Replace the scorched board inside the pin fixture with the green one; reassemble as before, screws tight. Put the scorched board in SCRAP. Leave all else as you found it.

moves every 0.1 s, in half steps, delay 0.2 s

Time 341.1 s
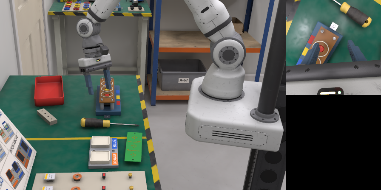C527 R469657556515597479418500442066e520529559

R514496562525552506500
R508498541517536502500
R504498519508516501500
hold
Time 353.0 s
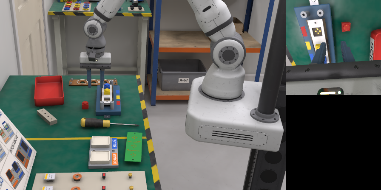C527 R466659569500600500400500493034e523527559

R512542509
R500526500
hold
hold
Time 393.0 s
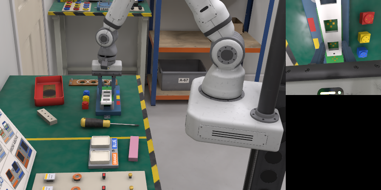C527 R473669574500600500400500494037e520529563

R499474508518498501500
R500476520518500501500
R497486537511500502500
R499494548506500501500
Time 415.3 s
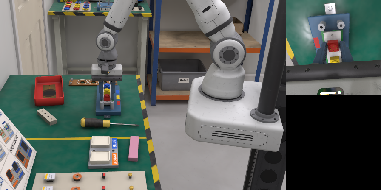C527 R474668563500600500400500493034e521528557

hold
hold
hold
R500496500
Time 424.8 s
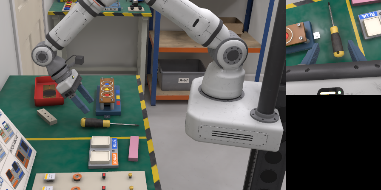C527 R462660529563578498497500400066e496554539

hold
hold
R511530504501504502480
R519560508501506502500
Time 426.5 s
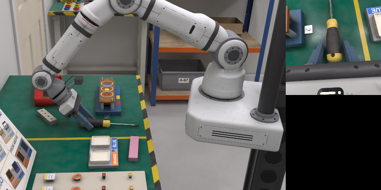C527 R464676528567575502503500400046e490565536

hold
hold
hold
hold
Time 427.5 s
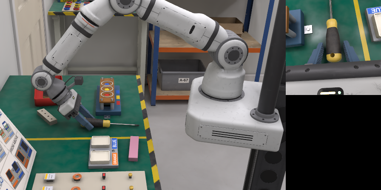C527 R464676527567575502503500400046e490565536

R500500500500500500460
R500500500500500500460
R500500500500500500460
R500500500500500500460
R500500500500500500467
hold
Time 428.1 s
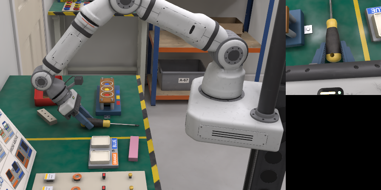C527 R464676527567575502503500400033e490565536

R500482500
R501452502501498504500
R502426503499496518500
R502410503497492540500
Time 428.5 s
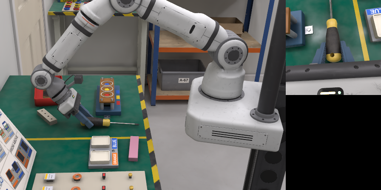C527 R464674528566575502503500400032e490564536

R504406505496488555500
R504408505494482562500
R501416504491478562500
R500424503489472558500
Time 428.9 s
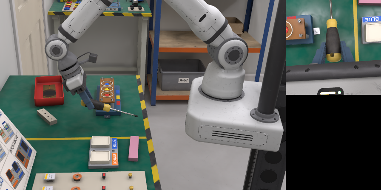C527 R464655528539592504510500401032e506541537

R500432503486466555500
R500438500483462555500
R500452497481462549500
R502468496481464539500
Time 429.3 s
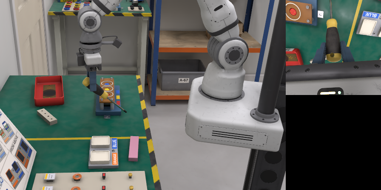C527 R464640529496600498532500405032e533521541

R500482497481466532500
R500486497482468526500
R503488498482468523500
R504492495482468523500
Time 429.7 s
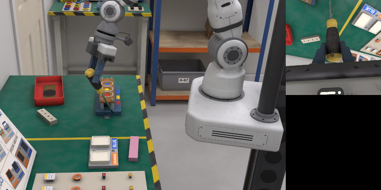C527 R465634528471594480556499417032e549514546

R504492495480466523500
R507498492477460522500
R508504491471454524500
R505514494474460519500
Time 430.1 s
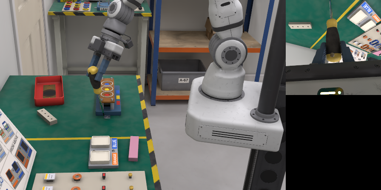C527 R466632527464584459574499433032e551513550

R503526498484476512500
R503526498
hold
hold
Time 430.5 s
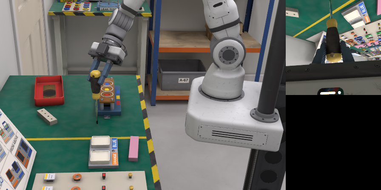C527 R467636526467571438588499452032e541517555

hold
R500502500
R500504500
R500506500
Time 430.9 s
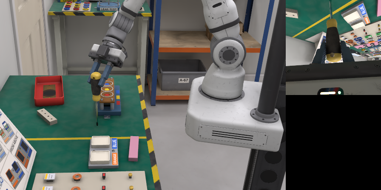C527 R467637526467572439588500452032e540518555

R500506500500498500500
R500506500509498496500
R501508502522500489500
R502510503531500484500
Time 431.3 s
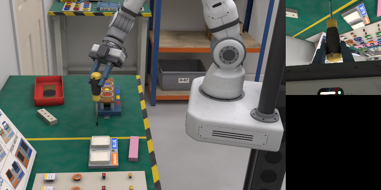C527 R467637526467572438588500453032e539518555

R502510506535500484500
R501510504537500483500
R501512504536502481500
R501512504535502484500
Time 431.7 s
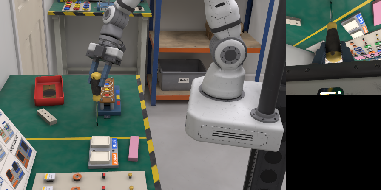C527 R467637526476585454588499453032e542516552

R502510506535500484500
R502510506536500481500
R503510508537500480500
R503510508537500480500
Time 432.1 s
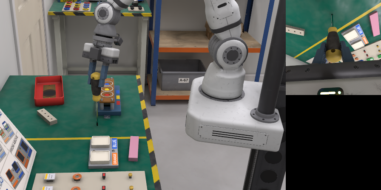C527 R468638527487596475588500453032e543516547

R505508506536500481500
R504508505528500484500
hold
hold
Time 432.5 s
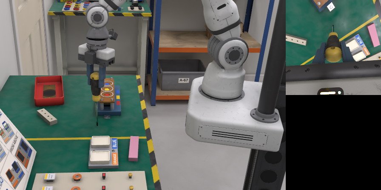C527 R468638528499600498588500453032e539518542

R501498502500500500500
R501492502502500499500
R502482503505500496500
R502460503
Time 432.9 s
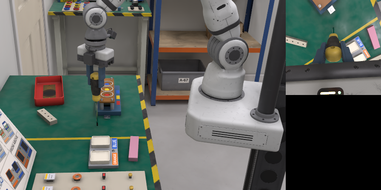C527 R468638528500600500588500453031e538518541

R501438502500498500500
R505420506498486501500
R510420517500468500500
R519448533500432500500
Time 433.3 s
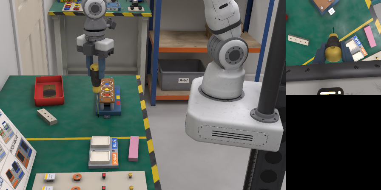C527 R468628528501600502589500455031e542517542

R530482547500400500500
R534498552500386500500
R535500554500382500500
R535500554500382500500
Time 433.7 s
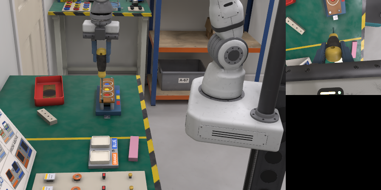C527 R473619536500600501600500509031e552513545

R532502553499384498500
R527508542499390498500
R520514530500402500500
R512510516502440499500
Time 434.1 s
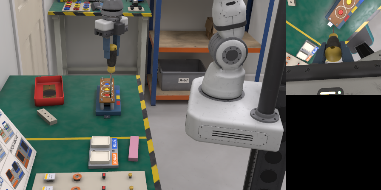C527 R480620547500600500559500581031e559511549

R505502506502478499500
R500500500500496500500
hold
hold
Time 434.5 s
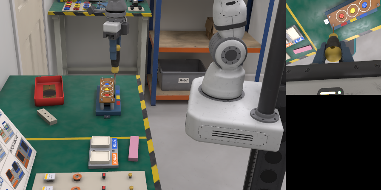C527 R482621550501600500526500597031e560511550

R494498502
R490500503501500502500
R492502503
R498504501
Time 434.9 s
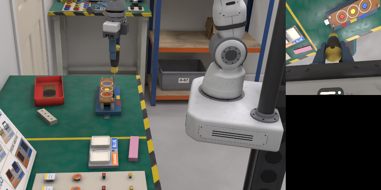C527 R481621550500600500526500597031e560511550

R500506500
R500508500
R500510500
R500510500
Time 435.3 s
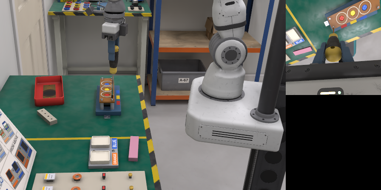C527 R481623551500600500526500597031e559511550

hold
hold
R499510498500550500500
R498512497498600501500
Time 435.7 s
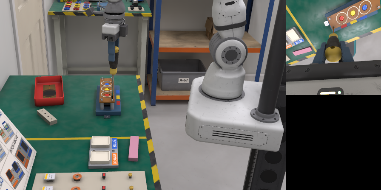C527 R481623551500600501526500597031e558511550

R496512498498620501500
R496512498497620500500
R494512499497622500500
R494512499498622501500
